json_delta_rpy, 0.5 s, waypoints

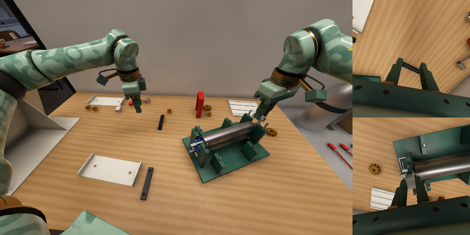R 568 -158 165, 0 -1 -100, -65 76 -1, 19. L 498 292 138, -1 0 -100, 86 51 -1, 38. Base. Head 19 45. Camera 192 26 444, 67 23 -70, 32 -95 0

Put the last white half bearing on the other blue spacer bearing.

{"right": {"position": {"x": -0.9, "y": 1.7, "z": -6.2}, "rotation": {"roll": -0.1, "pitch": -0.1, "yaw": -1.7}, "grip": 0.11}, "left": {"position": {"x": 47.1, "y": 142.0, "z": -39.5}, "rotation": {"roll": 0.4, "pitch": 0.1, "yaw": 53.7}}, "base": {"forward": 0.0, "left": 0.2, "turn_left": 0.0}, "head": {"pan": -0.1, "tilt": 0.0}}
